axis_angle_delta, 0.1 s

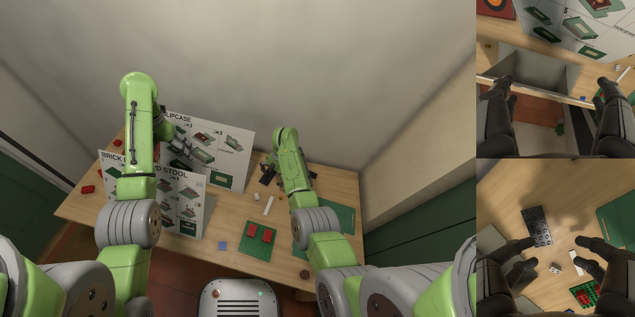R 556 -159 77, 0 0 -100, -73 -68 0, 58, tips 18 -37 138, 18 37 137, -18 36 137, -18 -37 137. L 518 234 302, 0 0 -100, -1 -100 0, 126, tips 18 74 147, 18 -74 147, -18 -74 147, -18 74 147. Base. Head 0 55. Camera 104 0 863, 57 0 -82, 0 -100 0

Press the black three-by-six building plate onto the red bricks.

right position: 1.5 -0.3 -0.1; rotation: 0.00 0.01 1.00 10.0; gripper: 5.8; thumb: 0.0 0.0 0.0; index: 0.0 0.0 0.0; middle: 0.0 0.0 0.0; ring: 0.0 0.0 0.0
left position: 0.0 0.0 0.0
base: 0.0 0.0 0.0
head: 0.1 0.0
